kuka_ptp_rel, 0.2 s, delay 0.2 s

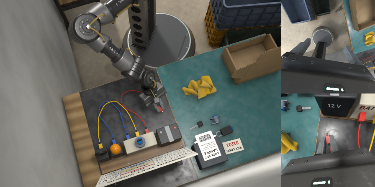R joints 73 121 -111 119 -26 -20 -71, 218 -681 64, 43 -26 -86, -53 -85 -1, 14. L joints 151 -7 -118 104 -35 50 -149, 384 -44 372, 0 0 -100, 0 -100 0, 110. Torso joints 724. Base. Camera 310 -1034 1301, -15 30 -94, 94 34 -4

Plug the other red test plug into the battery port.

R: PTP_REL {A1 -0.61, A2 -3.07, A3 1.82, A4 -1.35, A5 -3.77, A6 -3.49, A7 8.94}
R: GRIP(0.0)
